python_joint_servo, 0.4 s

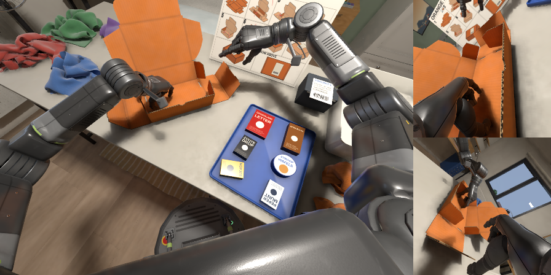R joints 76 51 -53 73 122 -65 -85, 619 -244 905, 42 34 -84, -1 93 37, 63, tips 16 -5 124, 14 102 124, 6 44 74, -10 40 66, -21 39 60. L joints 71 28 -65 99 47 -70 16, 565 44 793, 13 11 -98, -72 70 -2, 40, tips 10 -11 119, 15 -88 121, 6 -44 75, -10 -40 66, -22 -39 60. Torso joints 183. Base. Camera 142 -18 1246, 46 -14 -88, -22 -97 4
right.servo_j([1.320, 0.891, -0.919, 1.280, 2.134, -1.135, -1.492])
right.gripper.move(0.063)
right.move_thumb(0.016, -0.005, 0.124)
right.move_index(0.014, 0.102, 0.124)
right.move_middle(0.006, 0.044, 0.074)
right.move_ring(-0.010, 0.040, 0.066)
right.move_little(-0.021, 0.039, 0.060)
left.servo_j([1.246, 0.491, -1.133, 1.731, 0.815, -1.223, 0.287])
left.gripper.move(0.040)
left.move_thumb(0.010, -0.011, 0.119)
left.move_index(0.015, -0.088, 0.121)
left.move_middle(0.006, -0.044, 0.075)
left.move_ring(-0.010, -0.040, 0.066)
left.move_little(-0.022, -0.039, 0.060)
torso.move(0.183)
base.move(0.000, 0.000, 0.000)

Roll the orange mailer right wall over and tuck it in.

right.servo_j([1.323, 0.889, -0.920, 1.276, 2.133, -1.137, -1.491])
right.gripper.move(0.072)
right.move_thumb(0.015, -0.012, 0.123)
right.move_index(0.015, 0.106, 0.124)
right.move_ring(-0.010, 0.040, 0.065)
right.move_little(-0.020, 0.039, 0.060)
left.servo_j([1.236, 0.490, -1.143, 1.718, 0.815, -1.217, 0.280])
left.gripper.move(0.038)
left.move_thumb(0.011, -0.011, 0.119)
left.move_index(0.017, -0.086, 0.123)
left.move_ring(-0.010, -0.040, 0.067)
left.move_little(-0.021, -0.039, 0.060)
